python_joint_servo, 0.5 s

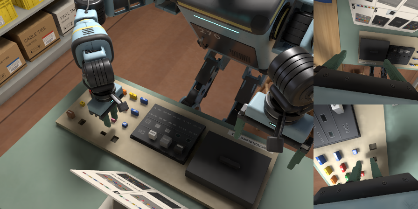R joints 128 24 -94 80 94 -88 -40, 596 -121 69, 0 0 -100, 99 11 0, 26. L joints 154 47 -97 80 108 -108 35, 555 332 285, 0 0 -100, 0 -100 0, 110. Torso joints 293. Camera 941 368 819, -49 -42 -76, -61 79 -3
right.servo_j([2.232, 0.418, -1.641, 1.400, 1.632, -1.533, -0.704])
right.gripper.move(0.026)
left.servo_j([2.690, 0.817, -1.692, 1.394, 1.886, -1.886, 0.607])
left.gripper.move(0.110)
torso.move(0.293)

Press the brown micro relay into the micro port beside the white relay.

right.servo_j([2.222, 0.591, -1.645, 1.255, 1.624, -1.541, -1.020])
left.servo_j([2.687, 0.818, -1.694, 1.396, 1.885, -1.882, 0.607])
torso.move(0.295)
